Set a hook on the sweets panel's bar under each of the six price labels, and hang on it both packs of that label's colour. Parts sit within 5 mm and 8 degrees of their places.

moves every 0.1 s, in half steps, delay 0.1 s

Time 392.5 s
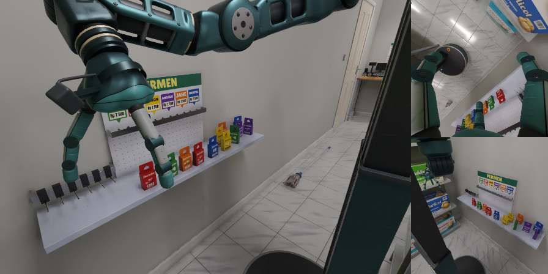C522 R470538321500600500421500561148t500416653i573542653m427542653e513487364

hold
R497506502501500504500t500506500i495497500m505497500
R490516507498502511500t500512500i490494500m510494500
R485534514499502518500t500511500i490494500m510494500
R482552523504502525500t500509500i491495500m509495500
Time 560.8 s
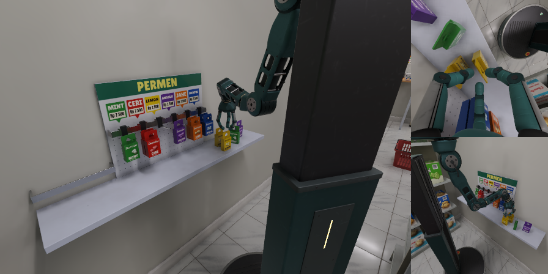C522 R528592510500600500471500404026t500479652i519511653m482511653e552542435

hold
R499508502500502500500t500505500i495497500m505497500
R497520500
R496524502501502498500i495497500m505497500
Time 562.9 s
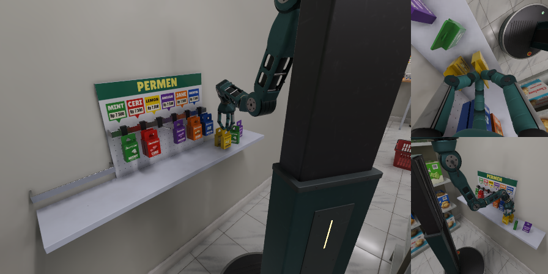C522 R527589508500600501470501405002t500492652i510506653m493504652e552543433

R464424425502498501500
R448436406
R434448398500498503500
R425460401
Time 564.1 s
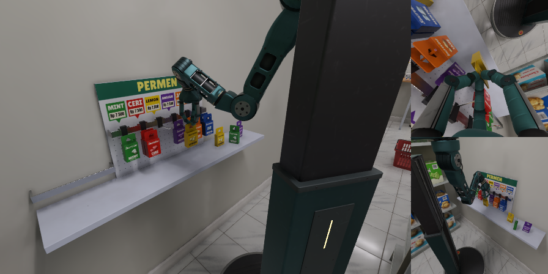C522 R477567458497600504472503404002t500492652i510506653m493504652e528538420

R428500486
R451502495
R477502500
R493500500502500501500
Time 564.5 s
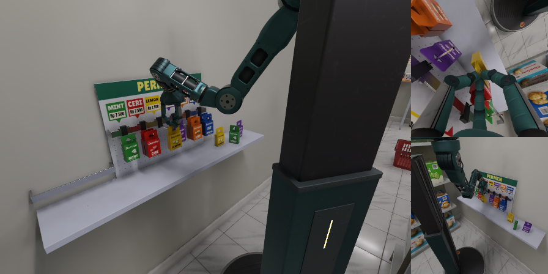C522 R463567455497600504472503404002t500492652i510506653m493504652e520534421

hold
hold
R502500501499500502500
hold
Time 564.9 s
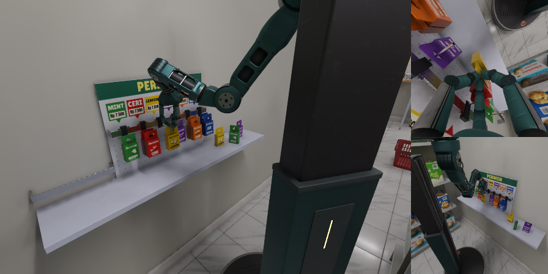C522 R463567455497600504472503404002t500492652i510506653m493504652e520534421

R498500506497498500500
R491500516494494501500
R484500521494494501500
R483502522496496499500
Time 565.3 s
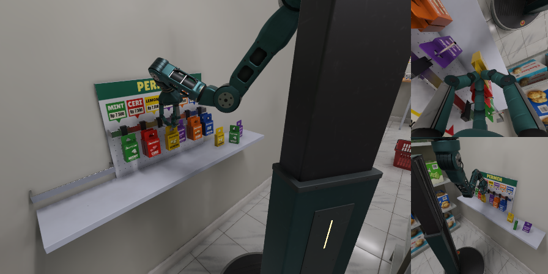C522 R461568458496600501475500403002t500492652i510506653m493504652e519532423

R482504521t500503498i492494496m506496497
R479504522
R476504525502500504500
R476504525507500508500
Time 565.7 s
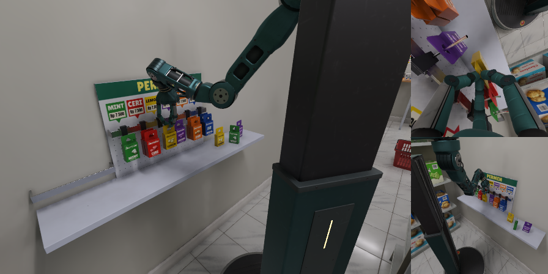C522 R457568462496600500475499403001t500492652i510506653m493504652e515529425

R476504525510500510500t500503499i493494496
R478504523508500509500
R485506516505502506500i493494496
R494506508i493494495
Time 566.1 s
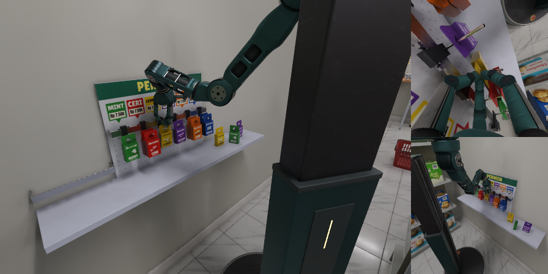C522 R452570467490599505475503403002t500492653i510506653m493504652e514528426

R499504502502500501500i493494495
Ri493494496
Ri493494496
Ri493494496
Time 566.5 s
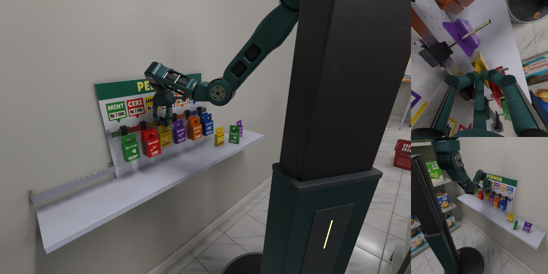C522 R452570468490599506475503403002t500492653i510506653m493504652e514529426

Ri493494496
Rt500502499i496497498m503498499
Rt500501500i499500500m501500500
Rt500499500i501500500m499500500
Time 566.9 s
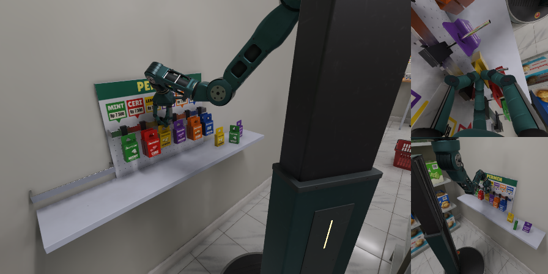C522 R452570468490599506475504403002t500492653i510506653m493504653e514529426

Rt500498500i501501500m499501500
Rt500497499i502501499m498501499
Rt500497499i502501499m497502499
Rt500491500i507504499m492504500
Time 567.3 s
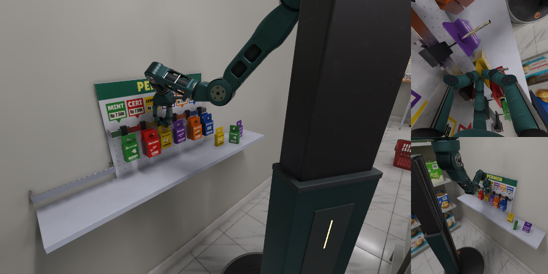C522 R452570468490599506475504403006t500490652i512507653m491505652e514529426

Rt500490500i507504499m491505500
Ri505503500
Rt500496500
hold
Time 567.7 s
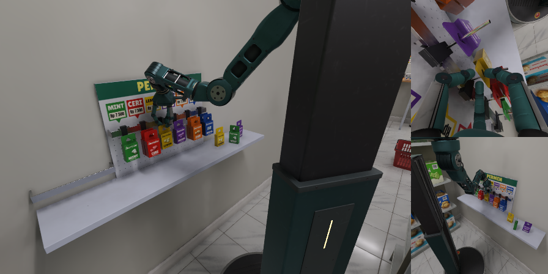C522 R452570468490599506475504403024t500480652i518510652m483510652e514529426

hold
R501492498
R504476498
R509462494501500498500
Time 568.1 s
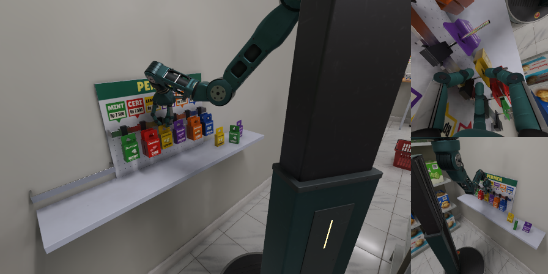C522 R452568468489599506475504403025t500479652i518511653m482510652e514529426

R519456492
R535448497504500498500
R555434507505500496500
R572426524506500495500
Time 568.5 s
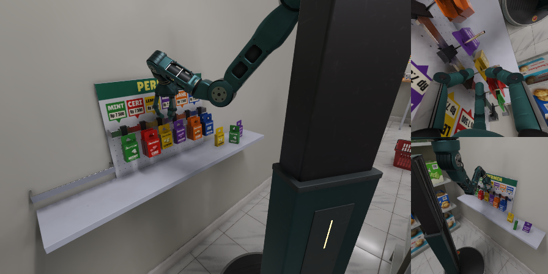C522 R459557467491599509475507403025t500479652i518511653m482510652e516530426

R583426545506498495500
R591440562506498495500
R596454572504498495500
R600472580499500494500
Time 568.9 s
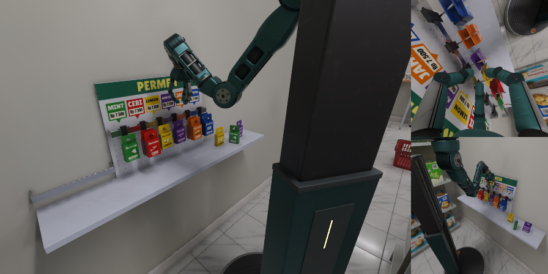C522 R478543479493599513477511403025t500479652i518511653m482510652e522532432

R599490585495502494500
R595510587492504494500
R591530586492504494500
R585548584492504494500
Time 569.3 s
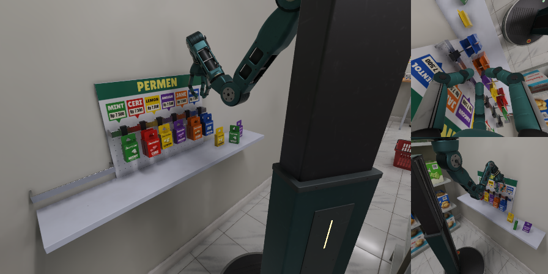C522 R501546499498600507475506403025t500479652i518511653m482510652e531533442

R577564581494504495500
R566580575495502496500
R557594568497502498500
R546602562498502499500
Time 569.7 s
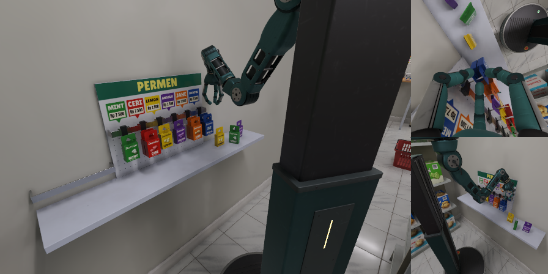C522 R514561513501600502473502404026t500479652i518511653m482510652e540535446

R533610555500502500500
R522610547499502502500
R513602540499502502500
R505582529
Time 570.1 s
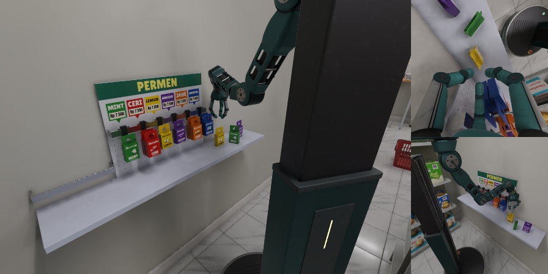C522 R520586524500600499472500404026t500479652i518511653m482510652e544535449

R500560520500500500500
R497536510
R498514503502500501500
hold
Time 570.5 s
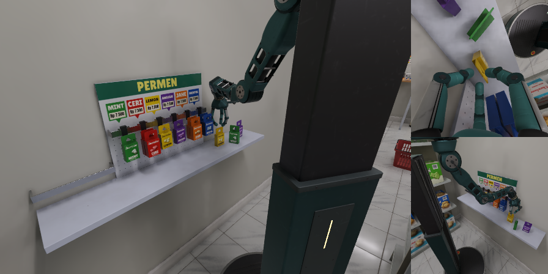C522 R520592526500600499472499404026t500479652i518511653m482510652e544533451

hold
R500500500
R499508502t500505500i495497500m503498501
R497522500
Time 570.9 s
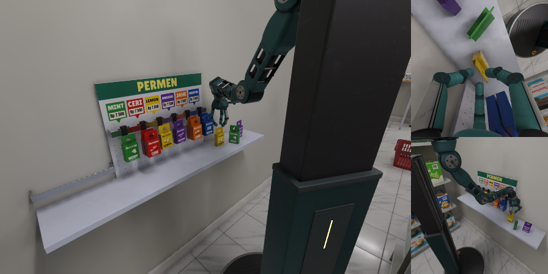C522 R520593526500600500472500404024t500480652i518510653m482510652e544533451

R498526499i495497500m504498500
R500518500t500505500i495497500m505497500
R500508500502502501500t500505500i495497500m505497500
R500504500i495497500m505497500
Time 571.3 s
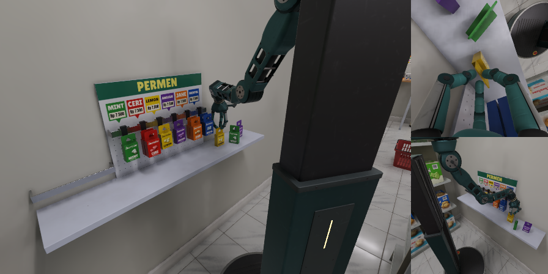C522 R519597526500600500471500404009t500487652i511506653m488507653e544533451

Rt500505500i495497499m505497499
Rt500505500m505497499
Rt500505500i499500499m501500500
Rt500506500
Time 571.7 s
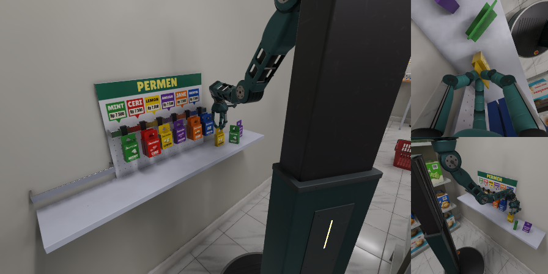C522 R519597526500600500471500404004t500491653i510506653m491505653e544533451

Rt500503498i494497497m504498498
Rt500503497i491495496m507496496
hold
Rt500505498i491495496m506497497
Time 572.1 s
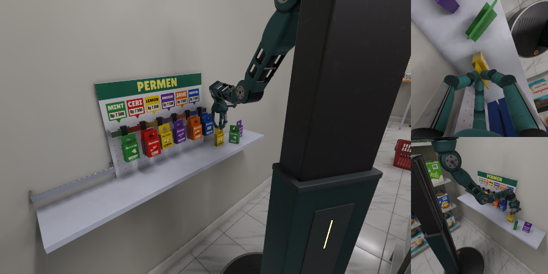C522 R519597526500600500471500404002t500492652i509505653m492504652e544533451

hold
R500488500
R500468500498498499500
R504442495
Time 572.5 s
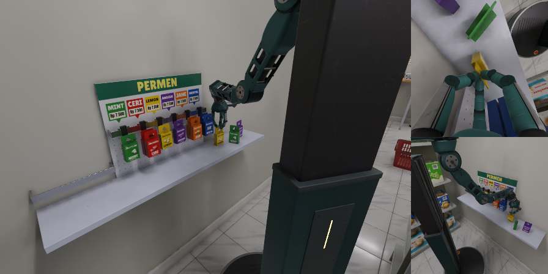C522 R519594526500600500471500404002t500492653i509505653m492504652e544534451

R508416483497498500500
R512404461494496501500
R513402437493494502500
R509410412493494502500
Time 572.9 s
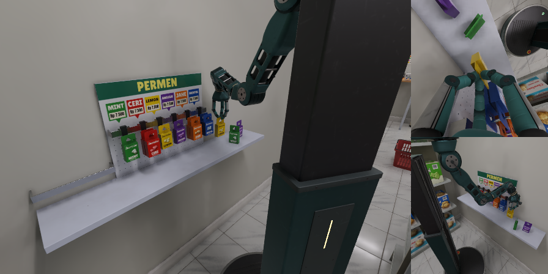C522 R522573517498600497475497403002t500492653i509505653m492504652e546536447

R502424394493494502500
R492442384495494504500
R480458380495496504500
R467472377496496505500
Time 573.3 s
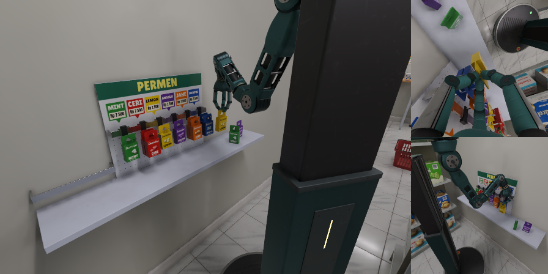C522 R520562495496600496478495403002t500492653i509505653m492504652e548541435

R453484379499496504500
R438496386502496504500
R423508397504496505500
R408516410506498505500
